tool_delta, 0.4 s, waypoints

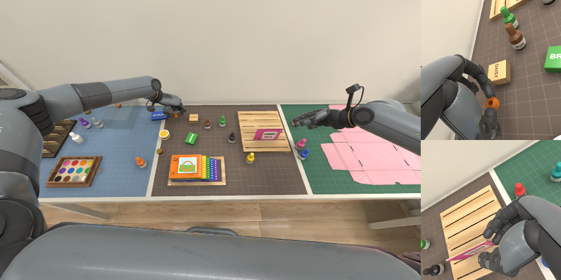R 339 468 398, -82 56 7, 43 54 72, 21, tips 16 28 123, 25 66 124, 6 66 125, -13 40 66. L -170 585 543, -1 100 0, -89 -1 -46, 5, tips 17 -30 107, 25 -59 109, 6 -44 66, -13 -42 58. Base. Head 4 56. Camera 640, 0 83 56, 100 0 0

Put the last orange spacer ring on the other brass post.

R501500500500500500499t500500500i500500501m500500500r500500500 L603541460501501565495t501497499i500503499m500500500r500500500 B500500500
